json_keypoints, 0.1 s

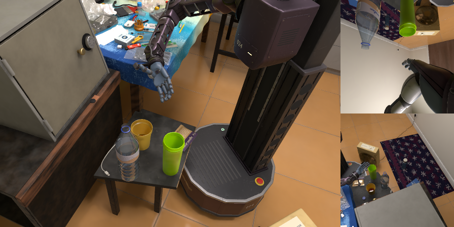R 442 -51 421, 59 67 45, -33 71 -62, 81, tips 13 -31 89, 18 110 90, 3 110 91, -11 111 88, -25 104 72. Camera 698 609 1041, -31 -60 -73, -92 39 6
{"arm": {"points": [371.5, -131.5, 366.7, 458.3, -86.5, 452.5, 425.2, -15.3, 389.7], "thumb": [13.0, -31.1, 89.0], "index": [17.7, 110.0, 89.9], "middle": [3.3, 110.5, 90.8], "ring": [-10.7, 111.3, 88.0], "little": [-25.5, 103.7, 71.7]}}

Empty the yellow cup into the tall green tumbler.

{"arm": {"points": [372.2, -132.5, 366.7, 458.7, -86.9, 452.6, 425.7, -16.1, 389.3], "thumb": [12.9, -31.2, 88.9], "index": [17.6, 109.4, 90.5], "middle": [3.2, 110.5, 90.8], "ring": [-10.6, 111.3, 87.9], "little": [-25.6, 104.9, 70.5]}}
